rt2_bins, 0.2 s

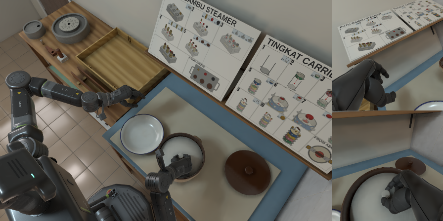R 490 -87 145, 34 52 -78, 84 -55 0, 7, tips 15 32 123, 15 64 125, 7 45 63, -10 43 56, -22 41 51. L 495 222 225, 55 -32 -77, -79 9 -60, 25, tips 15 -19 124, 15 -74 125, 7 -44 75, -10 -40 66, -21 -39 59. Base. Camera 271 -315 1140, 28 40 -87, 78 -62 -4

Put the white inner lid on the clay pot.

0 128 128 127 128 128 128 235 126 104 138 124 152 138 128 128 128 128 128 128 128 128 128 128 128 128 128 128 128 188 128 128 128 128 128 128 128 128 128 128 128 128 128 128 128 128 128 128
